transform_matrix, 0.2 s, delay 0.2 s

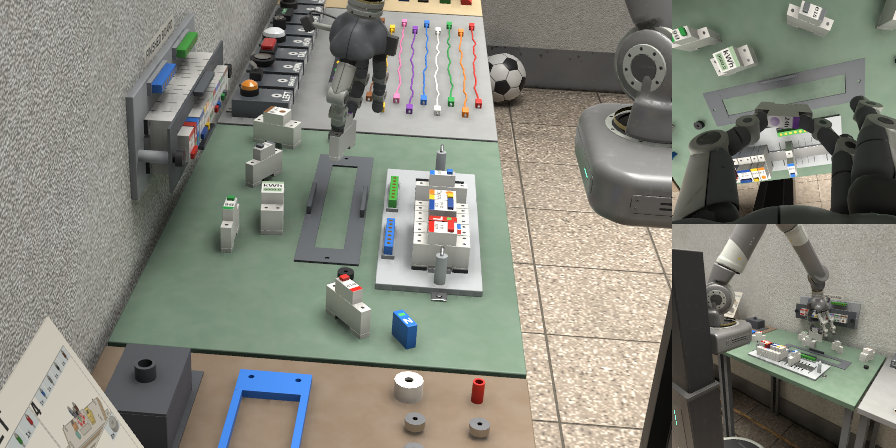R 536 -188 171, 13 1 -99, -25 -97 -5, 37, tips 0 -33 175, 30 95 177, 0 28 177, -30 95 176. Camera 418 1530 837, 7 -89 -45, -100 -9 4
matrix: 0.959 -0.250 0.134 0.536 -0.254 -0.967 0.012 -0.188 0.127 -0.046 -0.991 0.171; gripper: 0.037; thumb: 0.000 -0.033 0.175; index: 0.030 0.095 0.177; middle: 0.000 0.028 0.177; ring: -0.030 0.095 0.176

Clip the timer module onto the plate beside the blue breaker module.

matrix: 0.942 0.319 0.101 0.490 0.312 -0.947 0.077 -0.192 0.120 -0.041 -0.992 0.177; gripper: 0.022; thumb: 0.000 -0.001 0.163; middle: 0.000 -0.019 0.154; ring: -0.030 0.095 0.177
